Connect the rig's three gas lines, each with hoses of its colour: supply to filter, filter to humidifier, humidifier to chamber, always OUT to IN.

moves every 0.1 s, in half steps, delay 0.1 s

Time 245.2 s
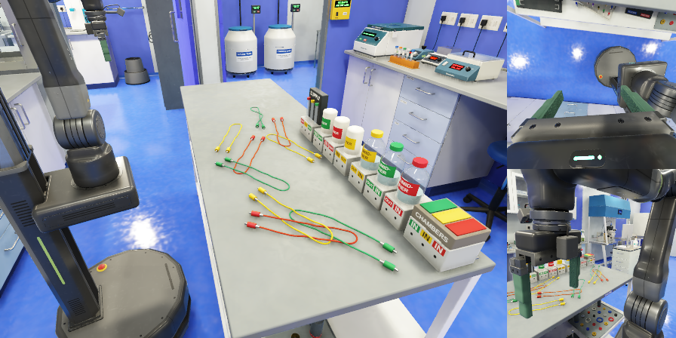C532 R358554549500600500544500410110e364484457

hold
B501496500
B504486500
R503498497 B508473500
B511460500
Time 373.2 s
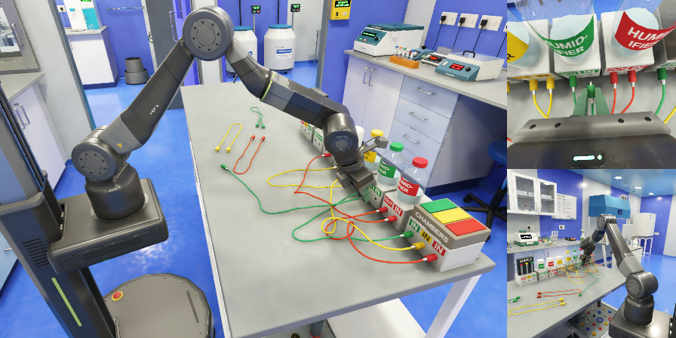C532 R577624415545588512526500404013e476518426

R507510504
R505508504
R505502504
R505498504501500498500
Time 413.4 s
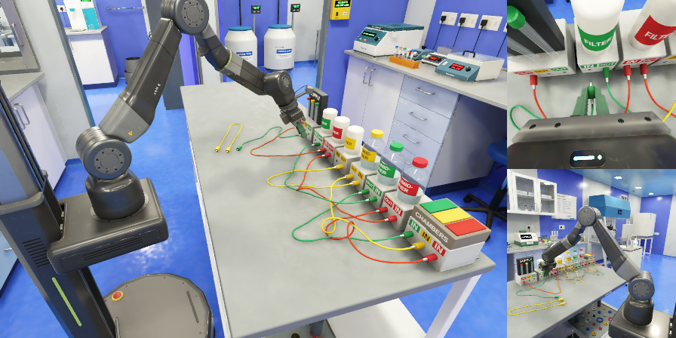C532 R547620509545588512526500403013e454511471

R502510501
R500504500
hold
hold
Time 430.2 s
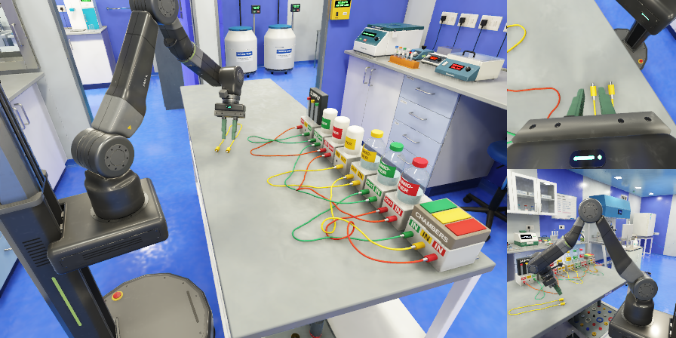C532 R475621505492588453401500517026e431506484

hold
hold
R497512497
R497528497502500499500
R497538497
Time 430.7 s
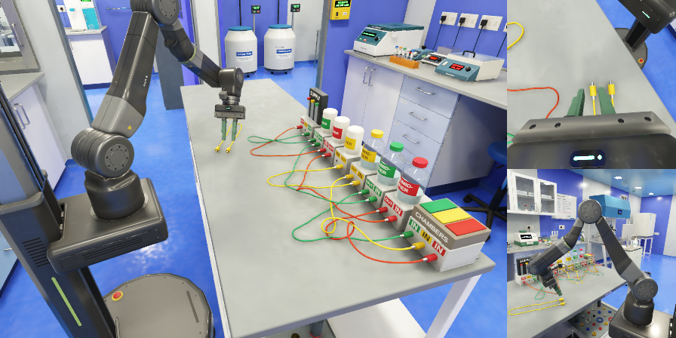C532 R474623505492588453401500517026e432507485

R497538497
R499530498
R499522498
R499514498
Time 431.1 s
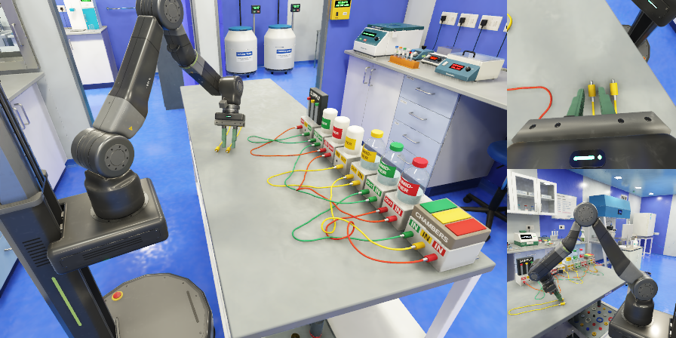C532 R474631505493588454401500517026e433510488

R499506498
hold
hold
R501500498500500500474
hold
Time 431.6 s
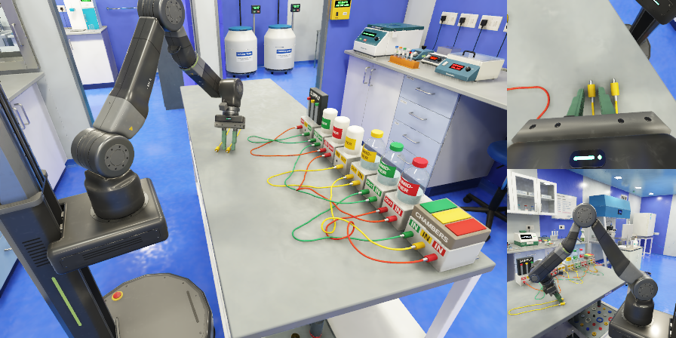C532 R474632505493588454401500517026e434511489

hold
hold
hold
R499498498
hold
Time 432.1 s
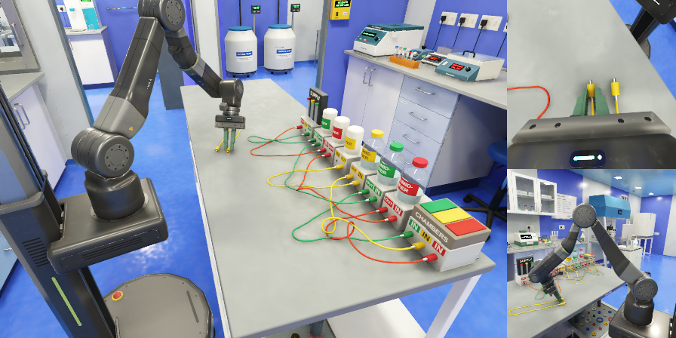C532 R474632505493588454401500517013e434512490

hold
R499476498
R501450498
R506428500500494500500
R516418502500484500500
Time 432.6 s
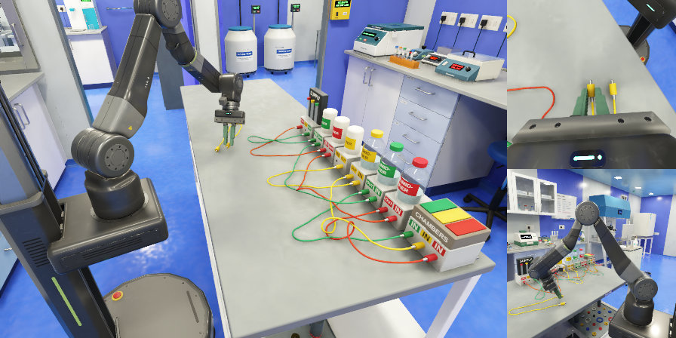C532 R474625505493588454401500516013e433509487

R542430512500462500500
R569452519500440500500
R584476528500430500500
R585490530500428500500
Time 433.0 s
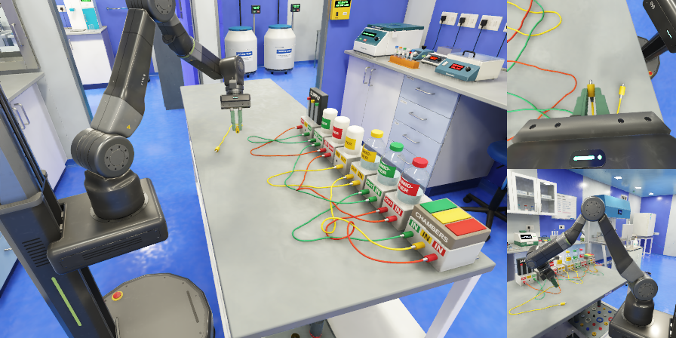C532 R486612509508589454402500482012e430505482

R583498529500426500500
R583498529501426498500
R583498529501426498500
R581498531502426499500
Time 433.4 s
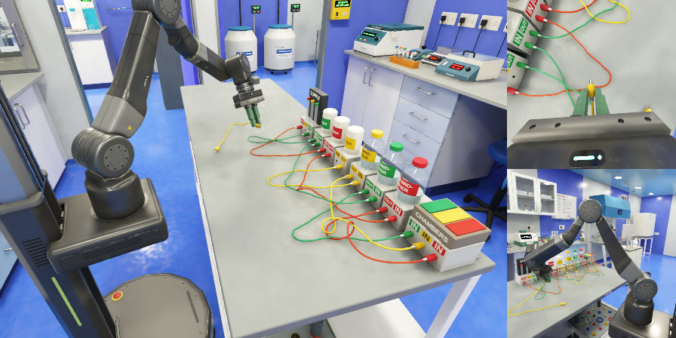C532 R504612516531588465426499433012e433506483

R580498533502426499500
R580498535500426500500
R578498534500426500500
R576502534502428499500
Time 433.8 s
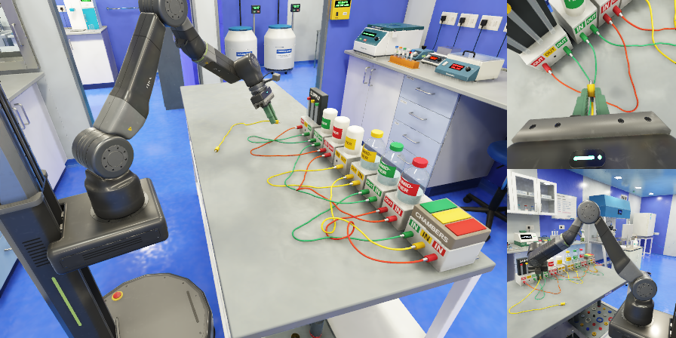C532 R522611524544589486472499404012e438508482

R576514534502432499500
R572528531502438501500
R554540521502458501500
R534544514502478499500
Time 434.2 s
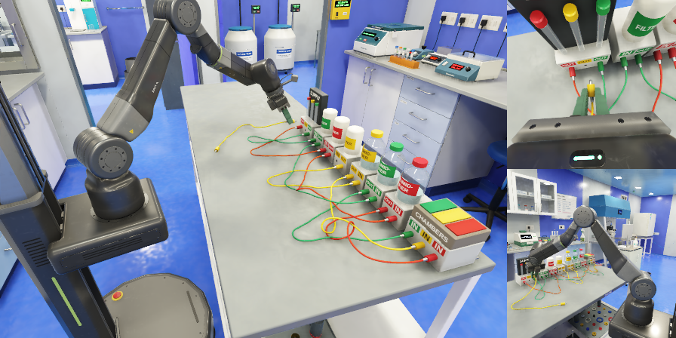C532 R538616531545589509520500402012e447512481

R517534507501490498500
R508522500
R502510499
R501504498
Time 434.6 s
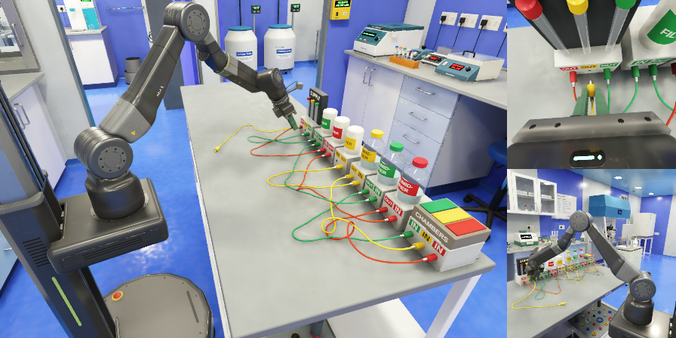C532 R542623532545588512527500404012e452517483

R499500498
hold
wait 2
R508500502
R517504505
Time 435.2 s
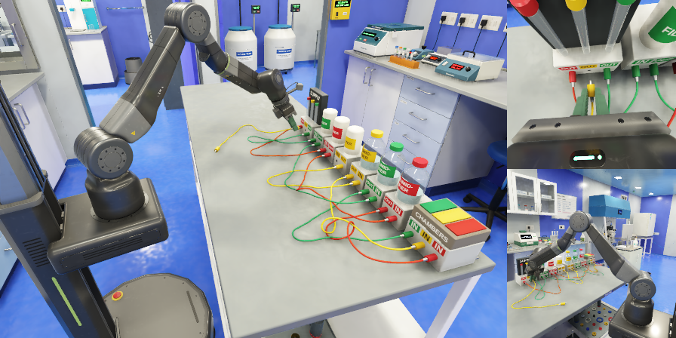C532 R542623532545588512526500404012e453518483

R520508503
R516510502
R512510501
R508510500
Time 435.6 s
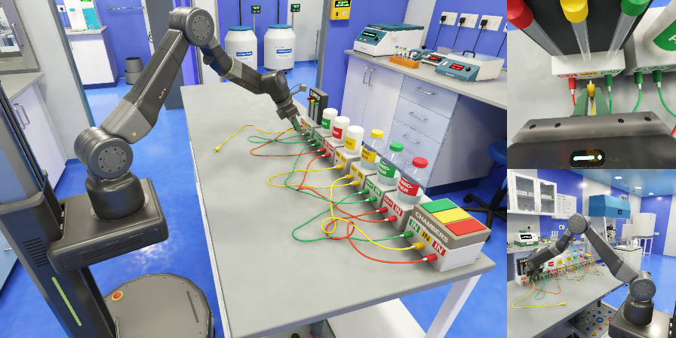C532 R546625533545588512526500404012e455521485

R506508502
R506504502
R508500500
R510496501501500498500
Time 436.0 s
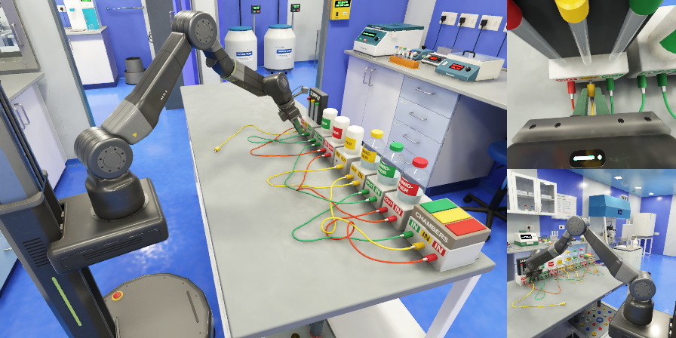C532 R547627534545588512526500404012e457523486

R514496502
R518496503501500496500
R522498504504500495500
R524498505504500493500
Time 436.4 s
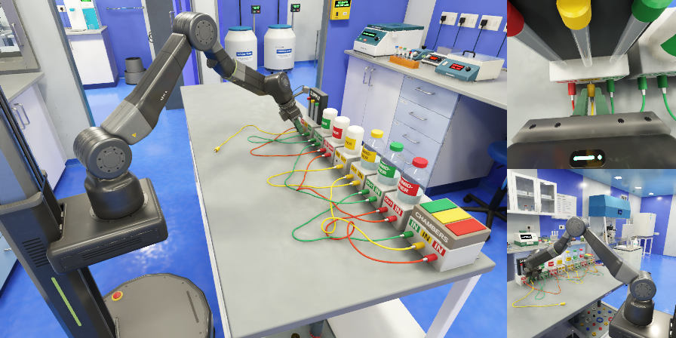C532 R548627534545589512526500404012e458524486

R528498506
R533496507502500492500
R537496508503500490500
R539496509
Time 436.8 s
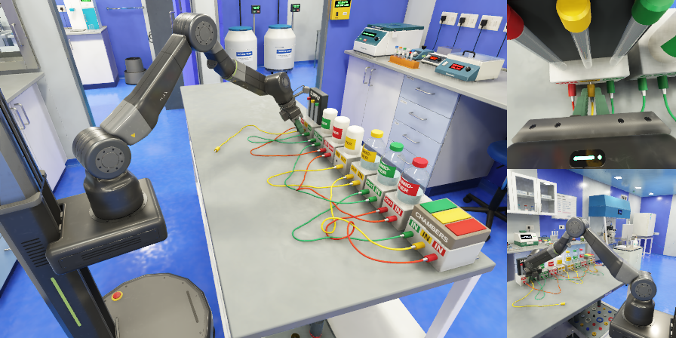C532 R548627534545589512526500403012e458525486

R533496507
R533496507
hold
hold
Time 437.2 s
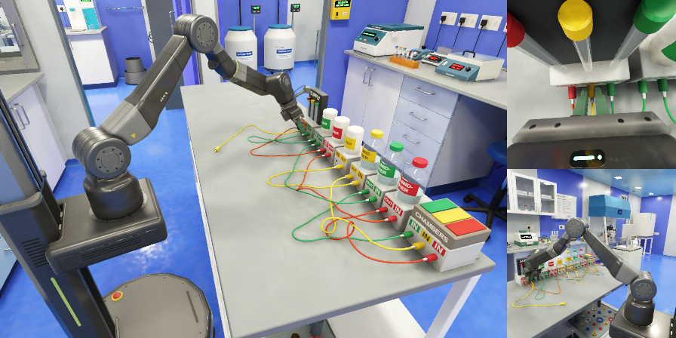C532 R550627535545589512526499404013e459526487

R514498502504500495500
R499500498502500499500
R495500495
R497500495500500500500
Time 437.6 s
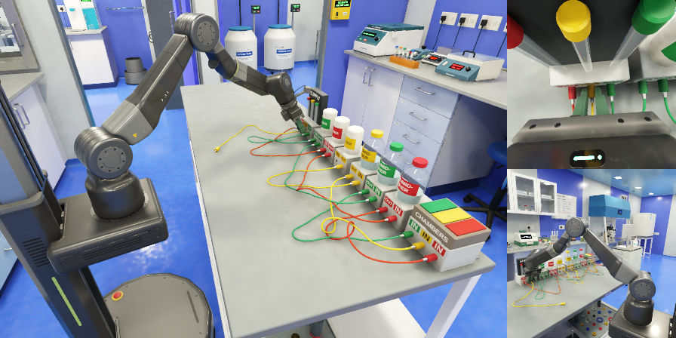C532 R550627535545588513526500404012e458525486

R497500495
hold
R497500495500500500514
hold
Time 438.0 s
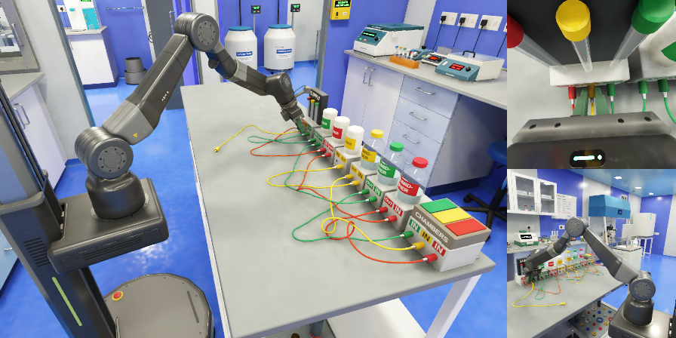C532 R550627535545588513527500404012e458524486

hold
hold
R497494497
R489476495
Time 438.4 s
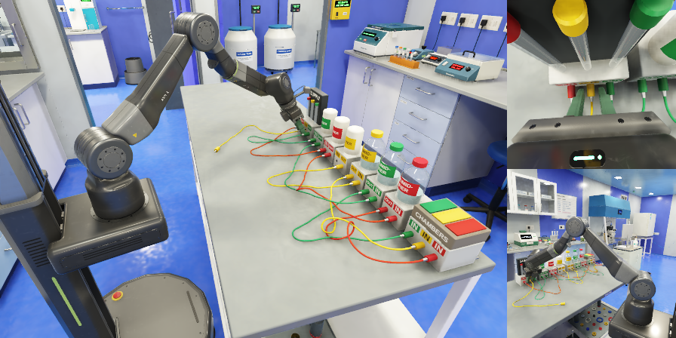C532 R549627534545588513527500404026e458524486

R477456492500504500500
R454446485500518500500
R432448477500536500500
R415462468500556500500
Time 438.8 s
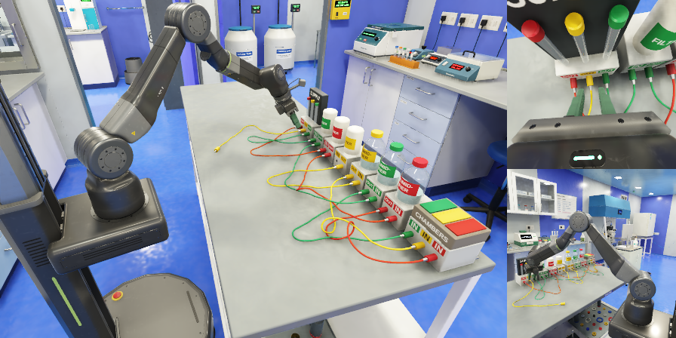C532 R542618532546588508517500401026e453518483

R404478463500570500500
R401488462500576500500
R399492461500578500500
R397492461499578502500
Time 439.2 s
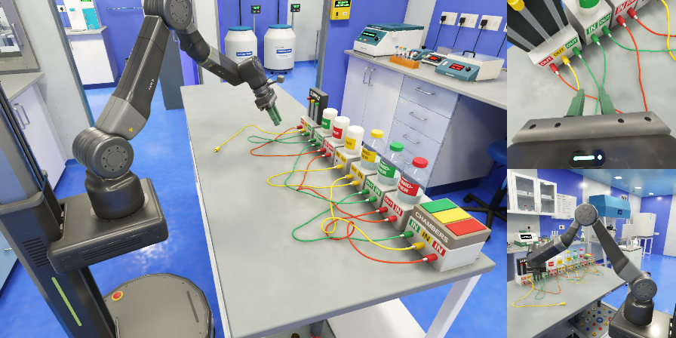C532 R521613525544588485466501406026e441510483

R395492460499578502500
R394492462499578502500
R394494464499578502500
R393492466499578502500
